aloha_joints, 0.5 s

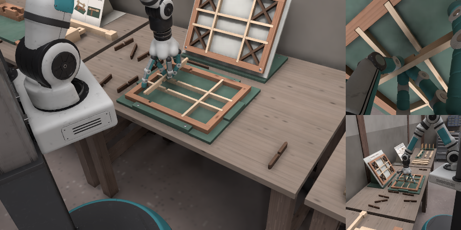R joints -23 24 127 1 28 88, 445 164 70, 2 2 -100, 40 -92 -1, 5, tips 0 -11 146, 89 -29 145, 6 8 146, -6 8 146, -93 -30 143. Torso joints 622. Base. Camera -15 -822 769, 33 70 -63, 87 -48 -8
[-0.396, 0.419, 2.212, 0.020, 0.484, 1.540, 0.03, 0.000, -0.011, 0.146, 0.089, -0.029, 0.145, 0.006, 0.008, 0.146, -0.006, 0.008, 0.146, -0.093, -0.030, 0.143, 0.622, 0.000, 0.000, 0.000]

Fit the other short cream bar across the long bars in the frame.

[-0.364, 0.441, 2.204, 0.002, 0.467, 1.525, 0.00, 0.000, 0.008, 0.133, 0.089, -0.029, 0.146, -0.005, -0.007, 0.133, 0.005, -0.007, 0.134, -0.090, -0.029, 0.145, 0.622, 0.000, 0.000, 0.000]
